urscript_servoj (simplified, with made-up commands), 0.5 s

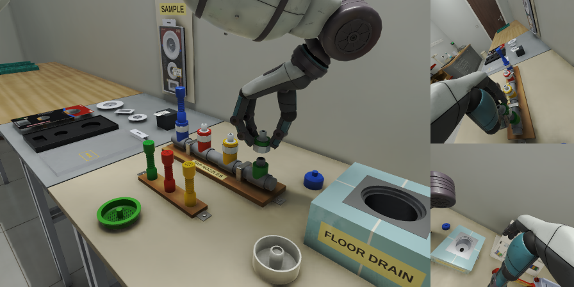R joints 153 31 -78 105 83 -98 72, 694 0 355, 0 0 -100, 100 0 0, 119, tips 21 -14 152, 30 130 154, 6 130 155. L joints -9 143 38 96 106 -103 152, 730 372 135, 0 2 -100, 41 -91 -1, 27, tips 21 -34 153, 34 -80 155, 9 -81 154. Torso joints 278. Base. Camera 311 22 379, 57 69 -43, 77 -64 0
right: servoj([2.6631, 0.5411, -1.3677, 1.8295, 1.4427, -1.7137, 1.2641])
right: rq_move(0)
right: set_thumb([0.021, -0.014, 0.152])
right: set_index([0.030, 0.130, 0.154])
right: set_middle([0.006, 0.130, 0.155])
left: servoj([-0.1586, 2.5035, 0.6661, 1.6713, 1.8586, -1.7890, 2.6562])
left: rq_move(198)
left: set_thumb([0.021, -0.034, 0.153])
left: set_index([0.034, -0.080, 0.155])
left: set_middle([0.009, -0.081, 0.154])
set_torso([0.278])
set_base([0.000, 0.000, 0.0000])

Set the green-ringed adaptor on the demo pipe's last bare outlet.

right: servoj([2.6617, 0.5411, -1.3686, 1.8303, 1.4420, -1.7128, 1.2649])
left: servoj([-0.1934, 2.4957, 0.6630, 1.6906, 1.8307, -1.7534, 2.6700])
left: rq_move(230)
left: set_thumb([0.024, -0.059, 0.145])
left: set_index([0.032, -0.067, 0.151])
left: set_middle([0.009, -0.069, 0.150])
set_torso([0.279])
set_base([0.000, 0.000, 0.0003])
